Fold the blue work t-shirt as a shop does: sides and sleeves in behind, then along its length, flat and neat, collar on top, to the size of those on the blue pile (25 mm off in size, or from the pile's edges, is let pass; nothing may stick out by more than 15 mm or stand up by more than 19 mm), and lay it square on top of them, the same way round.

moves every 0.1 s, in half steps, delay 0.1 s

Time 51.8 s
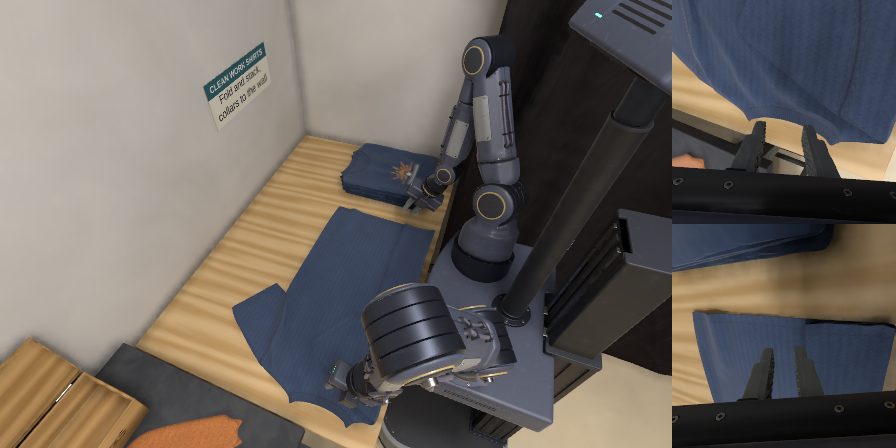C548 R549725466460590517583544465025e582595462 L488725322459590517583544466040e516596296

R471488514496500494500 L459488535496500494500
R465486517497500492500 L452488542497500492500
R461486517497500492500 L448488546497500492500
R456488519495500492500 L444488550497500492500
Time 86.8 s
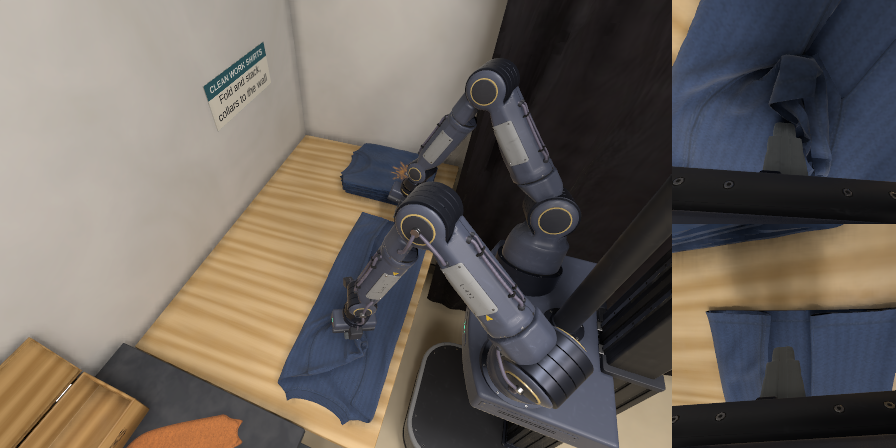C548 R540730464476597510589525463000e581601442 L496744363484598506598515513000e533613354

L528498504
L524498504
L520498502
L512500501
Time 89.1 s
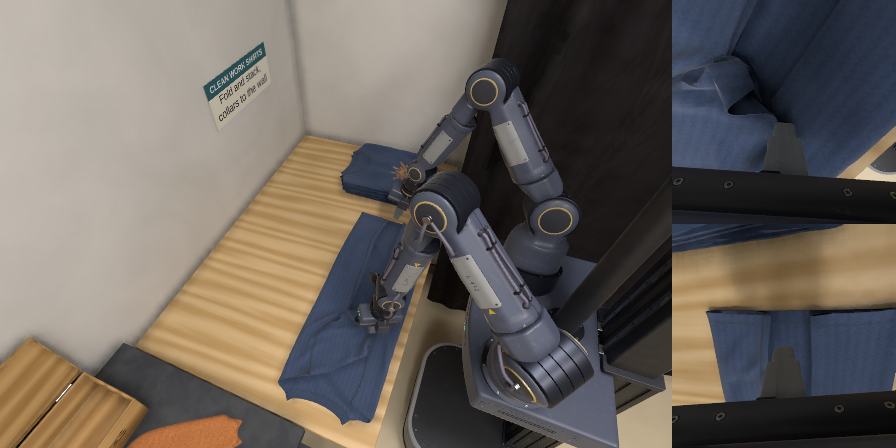C548 R540730465476597510589525463000e581601442 L513744367484598506598515513000e540610358

L518498501
L526500504
L528500504
L526500502
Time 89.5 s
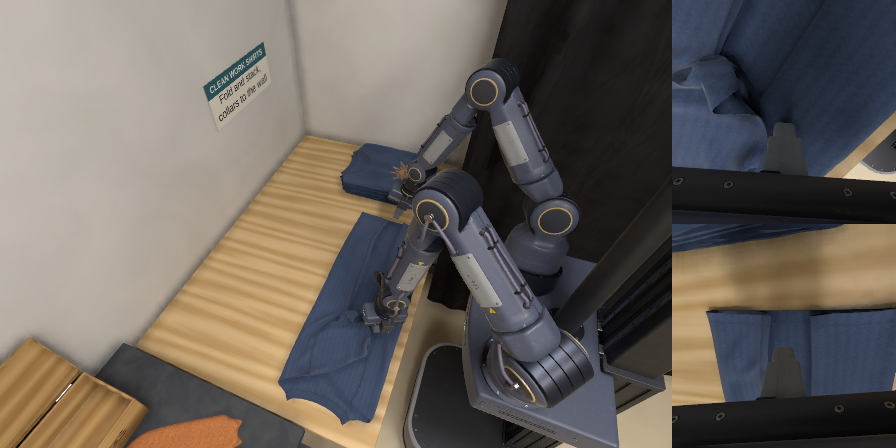C548 R540730464476597510589525463000e581601442 L516744368484598506598515513000e541609358

L524498502
L526492504
L528482504502500502500
L526466496503500508500
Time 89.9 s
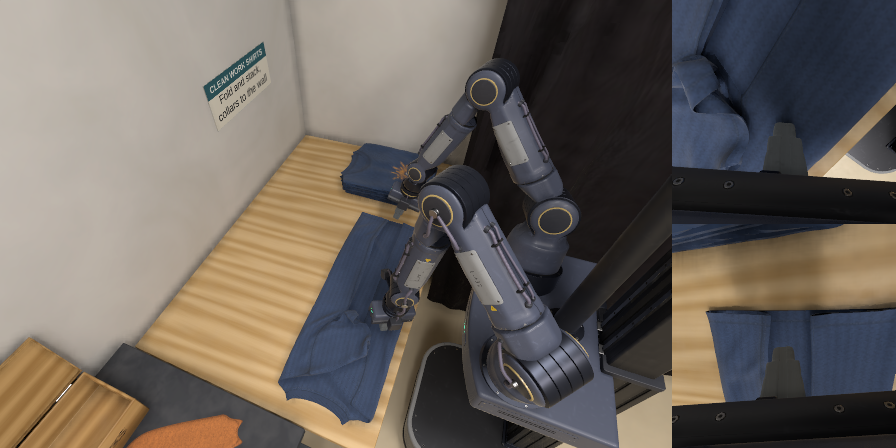C548 R540730464477597510589525463000e581601442 L522743369484598506598516513000e543608360

L521450486507502517500
L510440471510504525500e505452436
L501442460510506529500e488458425
L496462470506504521500e490476449
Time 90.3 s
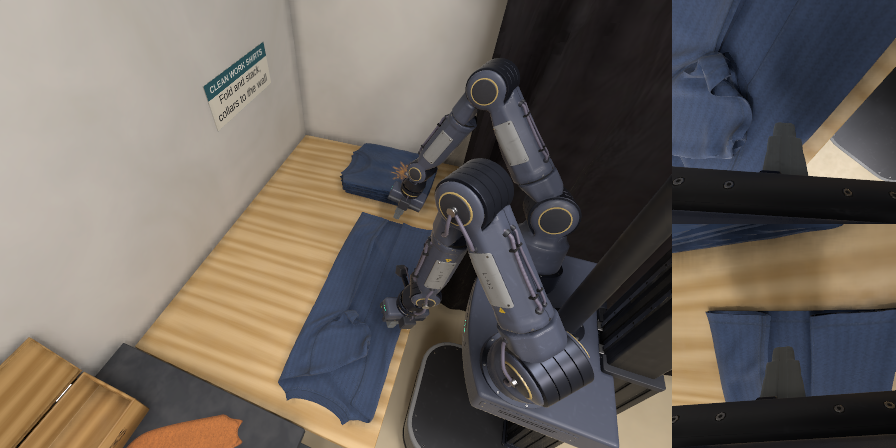C548 R540730465476597510589525462000e581601442 L525733366471595512595528513000e548600353

L499484486503502508500e497490482
L500498498
hold
hold
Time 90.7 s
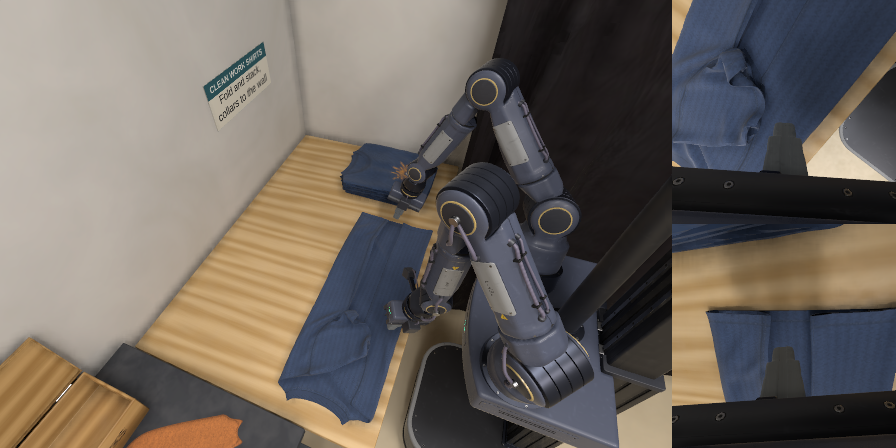C548 R540730465477597510589525463000e581601442 L525729363465593514594533512000e547597346

hold
L488500497498500498500
L474500498498500496500
L460500499498498494500
L452500498497498492500
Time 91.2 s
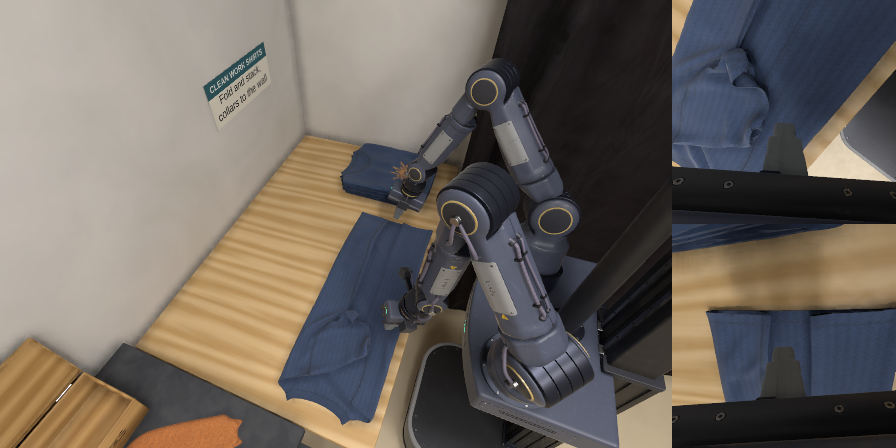C548 R540730464476597510589525463000e581601442 L522730363467593514594532511000e547597346

L444500500495498490500
L440500499495498488500
L440500499495498486500
L438502499495498486500
